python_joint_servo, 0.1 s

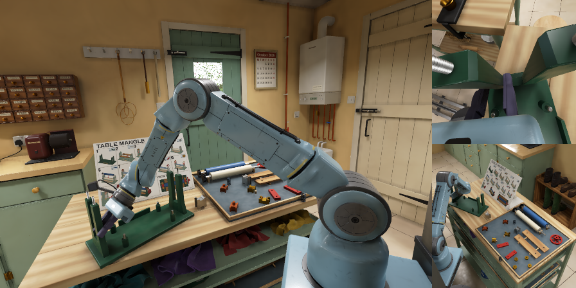R joints -2 50 -4 91 61 60 35, 683 134 947, 27 73 -63, 94 -34 0, 24. Torso joints 552. Base. Camera 144 460 1291, 41 -89 -21, -91 -41 -6
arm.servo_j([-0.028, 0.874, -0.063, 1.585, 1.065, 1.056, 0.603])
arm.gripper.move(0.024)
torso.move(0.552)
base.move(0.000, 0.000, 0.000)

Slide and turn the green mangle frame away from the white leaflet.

arm.servo_j([-0.029, 0.872, -0.064, 1.585, 1.064, 1.057, 0.605])
arm.gripper.move(0.000)
